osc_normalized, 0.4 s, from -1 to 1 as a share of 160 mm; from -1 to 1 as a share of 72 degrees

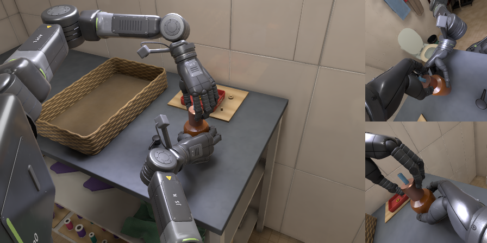R 421 319 893, 15 90 -42, 99 -16 0, 64, tips 16 8 124, 24 87 125, 6 88 125, -10 43 56, -22 42 51. L 420 321 969, 0 1 -100, -26 97 1, 32, tips 17 -23 124, 21 -70 125, 3 -71 126, -12 -65 122, -28 -67 109. Base. Camera 261 -326 1472, 15 77 -63, 97 -24 -7

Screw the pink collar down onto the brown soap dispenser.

[0.005, -0.001, -0.002, 0.000, 0.000, 0.000, -0.03, 0.000, 0.000, 0.000, 0.000, 0.000, 0.000, 0.000, 0.000, 0.000, 0.000, 0.000, 0.000, 0.000, 0.000, 0.000, 0.006, 0.007, 0.002, -0.005, -0.001, -0.361, 0.64, 0.000, 0.000, 0.000, 0.000, 0.000, 0.000, 0.000, 0.000, 0.000, 0.000, 0.000, 0.000, 0.000, 0.000, 0.000, 0.000, 0.000, 0.000]
